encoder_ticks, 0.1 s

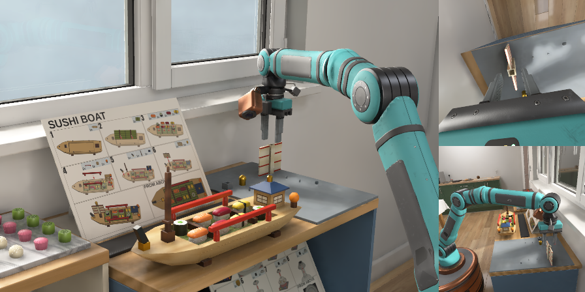R joints 19 34 61 0 85 -116, 933 -294 121, 0 0 -100, -99 -13 0, 40. Camera -448 1062 596, 74 -62 -25, -64 -77 2
2260,2429,2744,2048,3016,725,40

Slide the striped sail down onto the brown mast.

2260,2429,2751,2048,3009,725,40
